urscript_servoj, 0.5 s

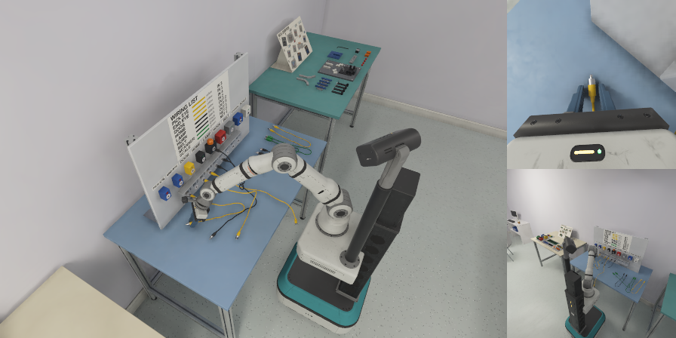R joints -29 38 90 19 26 -33, 644 367 16, 32 35 -88, 73 -68 -1, 27. Torso joints 349. Base. Camera -20 948 1254, 34 -60 -72, -87 -49 0
servoj([-0.5138, 0.6583, 1.5794, 0.3363, 0.4556, -0.5716])
rq_move(192)
set_torso([0.349])
set_base([0.000, 0.000, 0.0000])

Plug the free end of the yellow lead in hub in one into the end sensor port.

servoj([-0.5137, 0.6576, 1.5782, 0.3351, 0.4576, -0.5702])
rq_move(255)
